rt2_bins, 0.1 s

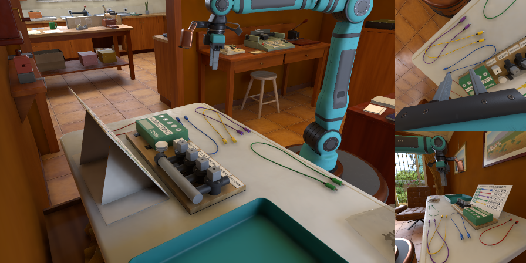R 620 -44 291, 5 -5 -100, 12 99 -5, 41. Camera 980 999 558, -24 -86 -46, -96 27 -1

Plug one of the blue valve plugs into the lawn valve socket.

0 132 124 120 122 122 116 200
